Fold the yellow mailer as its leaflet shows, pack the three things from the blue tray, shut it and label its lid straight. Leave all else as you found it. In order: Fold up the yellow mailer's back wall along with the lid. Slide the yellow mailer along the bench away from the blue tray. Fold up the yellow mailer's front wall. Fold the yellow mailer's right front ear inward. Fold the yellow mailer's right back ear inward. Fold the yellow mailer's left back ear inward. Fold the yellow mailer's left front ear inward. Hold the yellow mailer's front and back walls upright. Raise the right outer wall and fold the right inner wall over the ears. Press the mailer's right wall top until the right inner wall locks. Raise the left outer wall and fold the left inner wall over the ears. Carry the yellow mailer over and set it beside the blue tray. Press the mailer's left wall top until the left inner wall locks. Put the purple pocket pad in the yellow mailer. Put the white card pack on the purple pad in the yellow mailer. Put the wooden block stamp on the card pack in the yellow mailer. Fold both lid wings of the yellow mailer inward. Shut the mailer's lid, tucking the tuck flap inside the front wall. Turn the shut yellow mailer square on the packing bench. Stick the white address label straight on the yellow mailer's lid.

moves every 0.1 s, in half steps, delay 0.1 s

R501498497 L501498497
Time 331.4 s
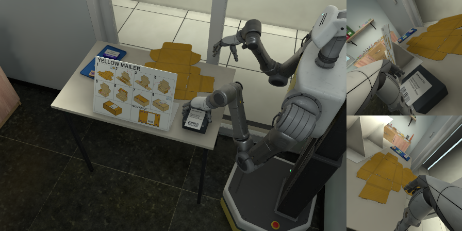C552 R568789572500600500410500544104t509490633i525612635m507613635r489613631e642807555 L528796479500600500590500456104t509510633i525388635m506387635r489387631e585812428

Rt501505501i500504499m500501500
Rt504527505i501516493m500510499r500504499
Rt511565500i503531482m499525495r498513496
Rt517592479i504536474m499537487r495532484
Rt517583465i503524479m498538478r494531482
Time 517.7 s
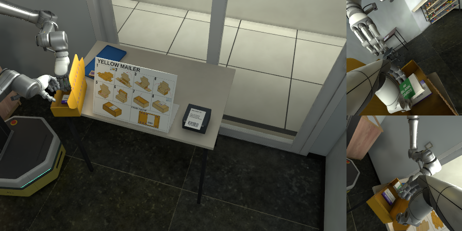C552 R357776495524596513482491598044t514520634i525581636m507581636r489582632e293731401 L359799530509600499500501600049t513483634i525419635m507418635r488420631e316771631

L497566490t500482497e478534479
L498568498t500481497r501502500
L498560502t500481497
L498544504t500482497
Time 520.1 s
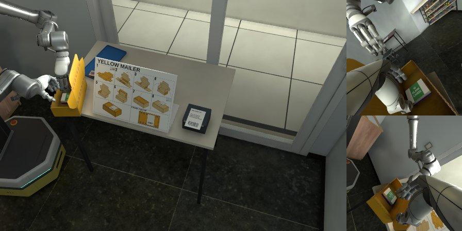C552 R357776495524596514482491598044t514520634i525581636m507581636r489582632e293732401 L359798534509600498502502600058t513486634i525413635m507412635r489412631e315771633

L498496612496512504500e463480580
L499498617496512504500
L503502615496512504500
L509506614495514506500
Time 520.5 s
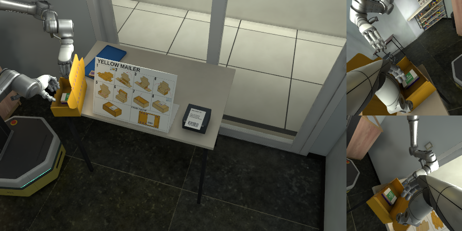C552 R357776495524596513482491598044t514520634i525581636m507581636r489582632e293732401 L358797557507600494511506599058t513486634i524412635m507412635r489412631e307766651

L524512609495516506500
L539518603495516506500
L547522586496514504500
L549524566496512504500
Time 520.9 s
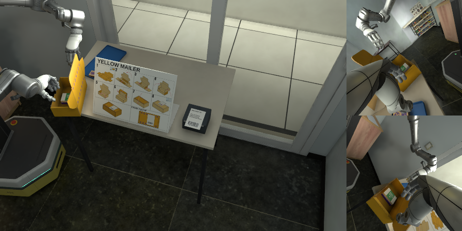C552 R357776495524596513482491598044t514520634i525581636m507581636r489582632e293732401 L363799579502599489521510597058t513486634i524412635m507412635r489412631e302760662

L553530534498510504500
L557536508500508502500
L566540487500506500500
L569542475
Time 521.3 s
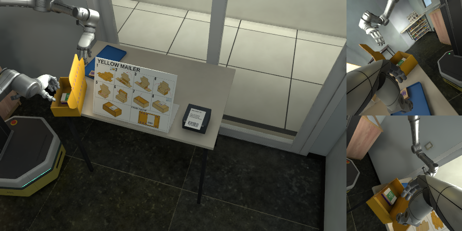C552 R357776495524596513482491598044t514520634i525581636m507581636r489582632e293732401 L375806588499599485529514595058t513486634i524412635m507412635r489412631e308759656

L552538468500502498500
L526530463
L507522456502500498500
L495518455
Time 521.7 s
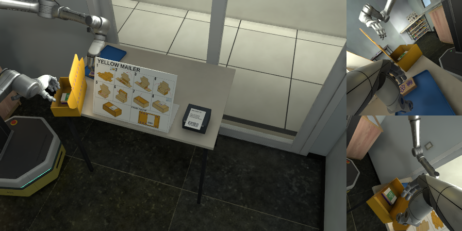C552 R357776495524596513482491598044t514520634i525581636m507581636r489582632e293732401 L386814582498599484531515594058t513486634i524412635m507412635r489412631e317761643

L493510471
hold
L498500500
hold
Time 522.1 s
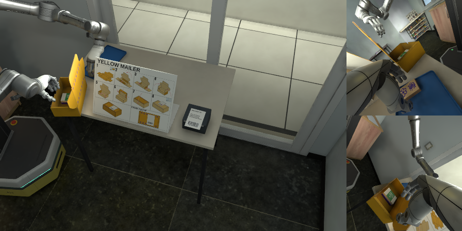C552 R357776495524596513482491598044t514520634i525581636m507581636r489582632e293732401 L386817576499599485531514594058t513486634i524412635m507412635r489412631e318763640

Lt500498500i500502500m500502500r500502500
L498506498t500497500i500501500m500501500
L498514496502500498500t500491500i500504500m500502500r500502500
L500514502504500498500t500499500i500501500m499500500
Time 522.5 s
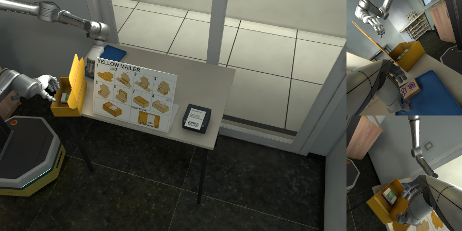C552 R357776495524596513482491598044t514520634i525581636m507581636r489582632e293732401 L386818576499599485531514594055t513485634i524413635m507413635r489413632e318763640

L501506508504500498500t500494500i500504500m500503500
L502500514t500503500i501500500m500501500
L502500518
L502500516502500498500i500499500
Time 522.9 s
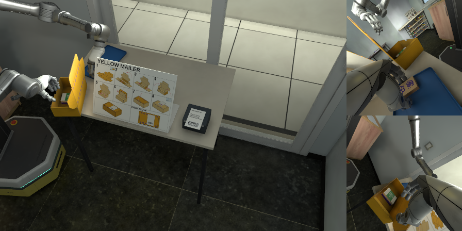C552 R357776495524596513482491598044t514520634i525581636m507581636r489582632e293732401 L387820577500599488531512594048t514480634i525416635m507415635r489414632e318763639

L501500510506500499500
L499500506506500499500
L500500502506500497500
L498500502506498497500
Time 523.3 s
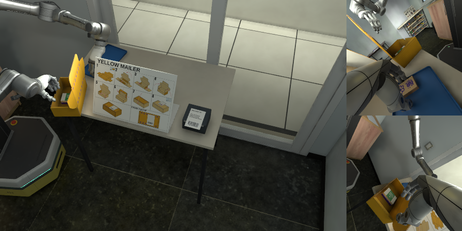C552 R357776495524596513482491598044t514520634i525581636m507581636r489582632e293732401 L387821580500600491531509595052t513483634i525415635m507415635r489414632e318762640

L498500502508498497500
L498500504508500497500
L500500504506500499500
hold
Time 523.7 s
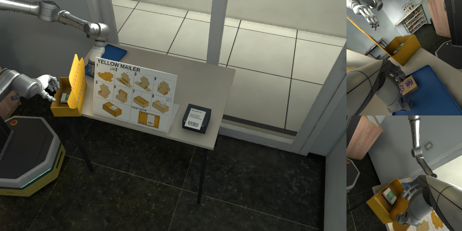C552 R357776495524596513482491598044t514520634i525581636m507581636r489582632e293732401 L388821580503600496530503595052t513483634i525415635m507415635r489414632e318762640

hold
hold
Lt501496500i500503500m500503500r500504500
Lt501495500i500505500m500505500r500505500
Li500505500m500505500r500505500
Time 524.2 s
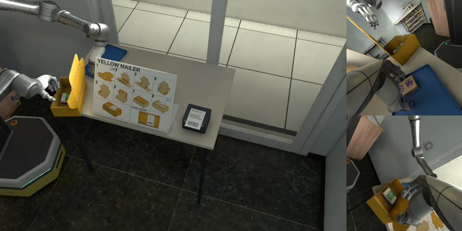C552 R357776495524596513482491598044t514520634i525581636m507581636r489582632e293732401 L388821581503600497530502595051t513483634i525416635m507415635r489415632e319762640

Lt501496500i500505500m500505500r500505500
Lt501496500i500505500m500505500r500506500
Li500505500m500505500r500505500
Lt500501500i500505500m500505500r500506500
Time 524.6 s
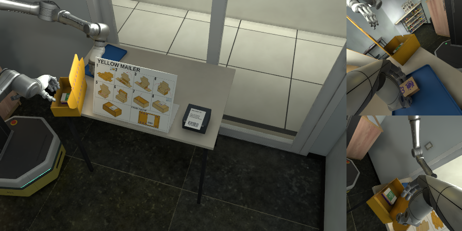C552 R357776495524596513482491598044t514520634i525581636m507581636r489582632e293732401 L388821581503600497530502595039t514477634i525422635m507422635r489422632e319762640

Lt500497500i500501500m500501500r500501500
Lt501489498i500503499m500501499r500502499
Lt502481496i499506498m500502499r500502499
Lt502482496i499508498m500504499
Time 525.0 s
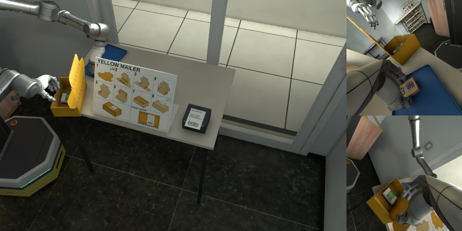C552 R357776495524596513482491598044t514520634i525581636m507581636r489582632e293732401 L388821581503600498530502595037t514477634i525424636m507424636r489425632e319762640

Lt501482496i499510498m500506498
Lt501483496
Lt501483496
Lt501482496
L496486502t501482496
L496466504t501482496
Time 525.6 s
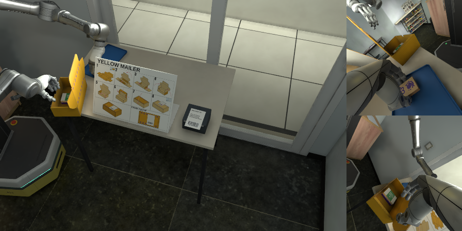C552 R357776495524596513482491598044t514520634i525581636m507581636r489582632e293732401 L388821581503600497530502595035t514476634i525424635m507424635r489424631e319762640

L492446513t501482496
L483432526t501482496
L474426535t501482496
L466432534500496500500t501482496
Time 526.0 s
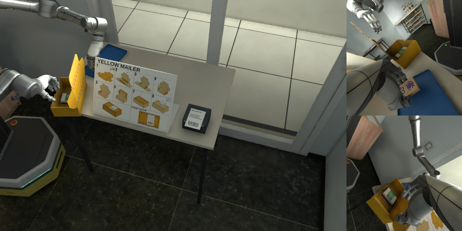C552 R357776495524596513482491598044t514520634i525581636m507581636r489582632e293732401 L386811584503600498530501595035t514476634i525425635m507424635r489424631e317759646

L455444525500490500500t501482496
L442460512500484500500t501482496
L428474494500478502500t501482496
L416484479500474502500t501482496e445506546
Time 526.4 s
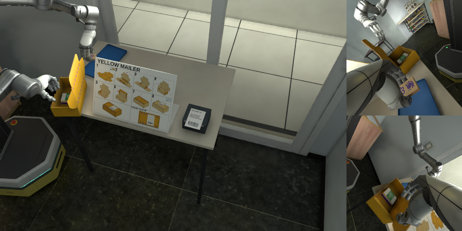C552 R357776495524596513482491598044t514520634i525581636m507581636r489582632e293732401 L377799589504600498523501597035t514476634i525425635m507424635r489424631e310755657

L417490465498474502500t501482496
L433494450498480500500t501482496
L455498435500486500500t501482496
L475500417500492502500t501482496
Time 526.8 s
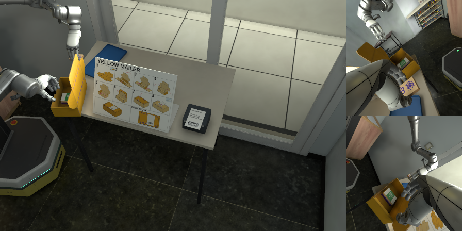C552 R357776495524596513482491598044t514520634i525581636m507581636r489582632e293732401 L361797582504600499506501600035t514476634i525425635m507424635r489424631e299758665

L489500404t501482496
L493500397t501482496
L496498393t501482496m499505499
L498498393t501482496
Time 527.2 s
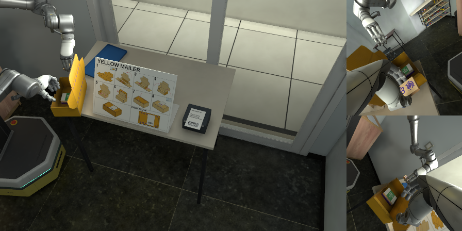C552 R357776495524596513482491598044t514520634i525581636m507581636r489582632e293732401 L358797562503600499502501600035t514476634i525425635m507424635r489424631e306764654

L498500395t501482496
L497500399t501482496
L498504411t501482496
L497512433498500498500t501482496
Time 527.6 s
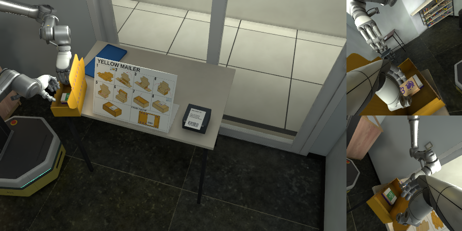C552 R357776495524596513482491598044t514520634i525581636m507581636r489582632e293732401 L357797539503600499502501600035t514476634i525424635m506424635r489424631e316768637

L499528458t501482496
L498548478t500482496
L499558492t500482496e480532484
L498556500t500482496
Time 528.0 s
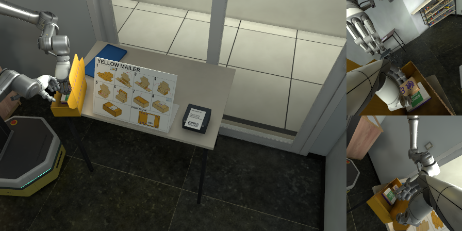C552 R357776495524596513482491598044t514520634i525581636m507581636r489582632e293732401 L358804528503600499502501600035t514476634i525424635m506424635r489424631e317772628

L498546504t500482496
L498534502t500482496
L498520502t500482496
L498508502t500482496
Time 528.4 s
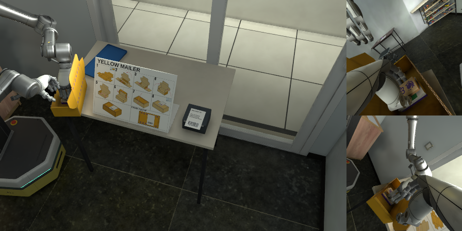C552 R357776495524596513482491598044t514520634i525581636m507581636r489582632e293732401 L358814528503600499502501600035t514476634i525424635m506424635r489425631e313776627

Lt500483496
Lt500483496
Lt500482496
Lt500491498i500505499m500502499r500501500
L500502502t500499500i500500501m500500501r500500501
L500500502t500501500i500499500m500499500r500499500
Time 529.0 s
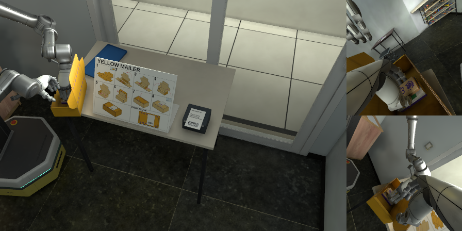C552 R357776495524596513482491598044t514520634i525581636m507581636r489582632e293732401 L358815528504600498502502600035t514476634i525425635m506424635r489425631e313777627

L498498502i500499500m500499500
L498496504t500501500m500499500r500499499
L498494504i500499500m500498500r500498500
L498480502t499504500i500494500m500495500r500495500
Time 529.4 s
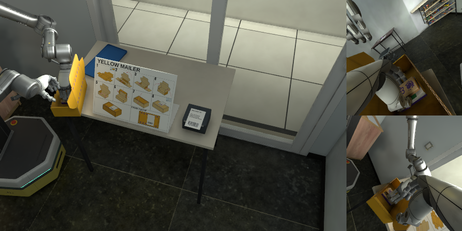C552 R357776495524596513482491598044t514520634i525581636m507581636r489582632e293732401 L358815528504600499502501600039t514478634i525423636m506423636r489423631e313777627

L498456500t499506500i500492500m500492500r500491500
L498436504t499505500
L497424512500502498500
L497424526498502496500
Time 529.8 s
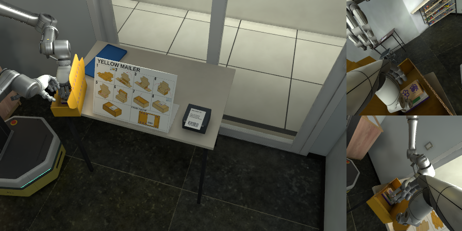C552 R357776495524596513482491598044t514520634i525581636m507581636r489582632e293732401 L357807528504600499502501600052t513483634i525416636m506415636r489415631e316774628

L495430546497506492500
L495438566495508489500
L493440582493510487500
L494442590492512485500
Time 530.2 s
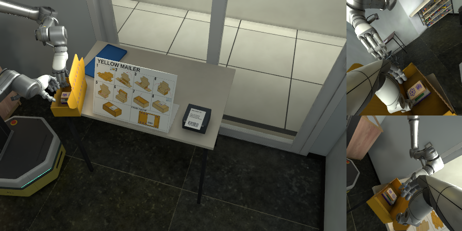C552 R357776495524596514482491598044t514520634i525581636m507581636r489582632e293732401 L357792537510599496506503600053t513484634i525415636m506415636r489414631e317767637

L494442592492512483500e463468582
L493446584494510485500e464470570
L494456568495508487500
L497472546497506492500
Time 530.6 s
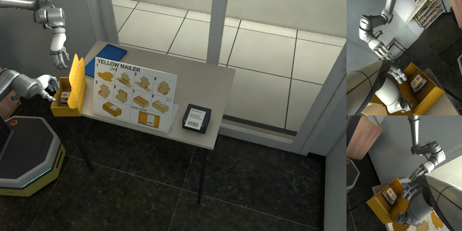C552 R357776495524596514482491598044t514520634i525581636m507581636r489582632e293732401 L356779555522597489515508599053t513484634i525415636m506415636r489414631e309760655

L498488520
hold
hold
hold
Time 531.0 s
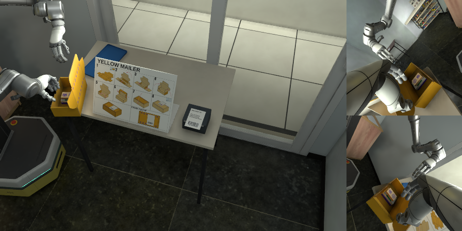C552 R357776495524596513482491598044t514520634i525581636m507581636r489582632e293732401 L356776561525596487518509598053t513484634i525415636m506415636r489414631e306757660

B496500500
B486502500
B476503500
B475503500
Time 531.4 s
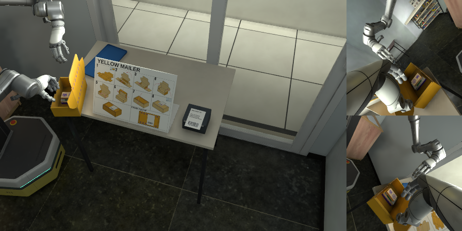C552 R356777495524596514482491598044t514520634i525581636m507581636r489582632e290732401 L355776561524596487517509598053t513484634i525415636m506415636r489414631e303757660

L492494503 B485502500
hold
hold
hold
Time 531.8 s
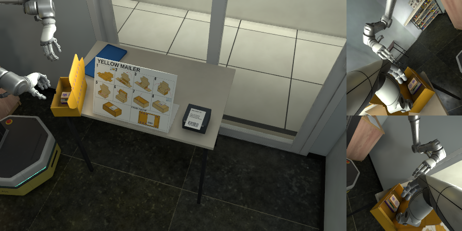C552 R346775497525596513482491598044t514520634i525581636m507581636r489582632e283732403 L346775563525596487518509598053t513484634i525415636m506415636r489414631e297757662

hold
hold
hold
hold
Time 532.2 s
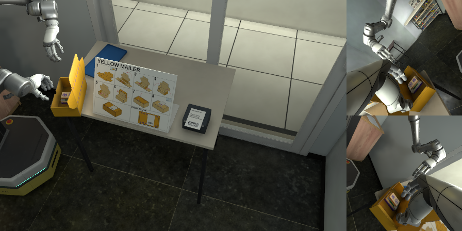C552 R348776497524596513482491598044t514520634i525581636m507581636r489582632e284732402 L348776562525596487518509598053t513484634i525415636m506415636r489414631e297757662

hold
hold
R508496499500494496500 L508496499498508496500t500498500i500501500m500501500r500501500
R516494500503486492500 L520494500495518491500r500504500
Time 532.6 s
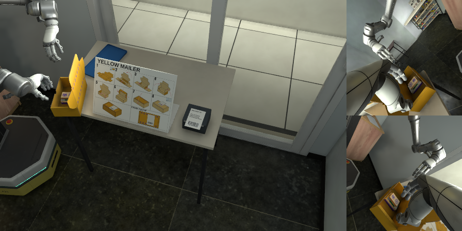C552 R348776497524596513482491598044t514520634i525581636m507581636r489582632e284732403 L348776562525596487517509598053t513484634i525415636m506415636r489414631e297757662

R528494499505480491500 L532494500493526489500t500494500i500503500m500502500
R538496498505478489500 L540496498493532487500t500499500i500502500r500501500
R540494498505476489500 L544496499493536487500t500498500i500502500r500501500
R538494500505476489500 L544494499493536487500t500492499i500505499m500504499
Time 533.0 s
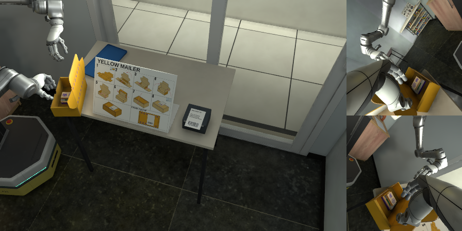C552 R356775497529593521466489594044t514520634i525581636m507581636r489582632e288734407 L356775562529593477539511591047t513480634i525417636m506416636r489417631e302755658

R538492498506476487500 L544494499493534487500t500499500i500502500m500501500
R538492498506474487500 L544494499492534485500m500501500
R538494498505476489500 L544494499492534485500i500498500
R536496498505478489500 L540496498493532487500i500499500
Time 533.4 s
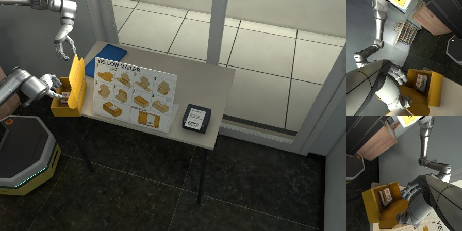C552 R364774497532590530450489586044t514520634i525581636m507581636r489582632e293736411 L365774561530589465560511579043t514478634i525420635m506418635r489418631e307754654

R528498499503484490500 L530500499495524489500
R518506500503490494500 L520506498497514494500
R508522501500498498500 L510522499500502496500
R502538502500504500500 L502538498502496498500
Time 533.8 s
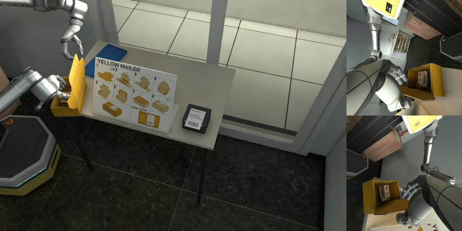C552 R371774497534587537439490579044t514520634i525581636m507581636r489582632e297738416 L372774560529585456574509566045t514479634i525419635m506418635r489418631e312753648

R500544502498508500500e497518506 L498544498502492500500
R500540502498508500500e498514504 L498540498500492502500
R498524502 L498524500500494500500
L498508502
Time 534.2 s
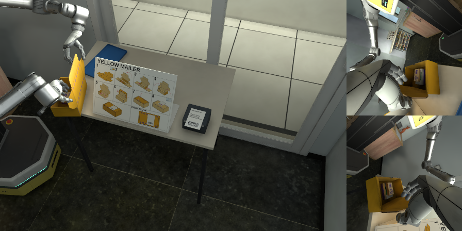C552 R372783497535587535442490581044t514520634i525581636m507581636r489582632e297741416 L373783560531585458571509570045t514479634i525419635m506418635r489418631e310757647

hold
hold
R498498500
L498498500
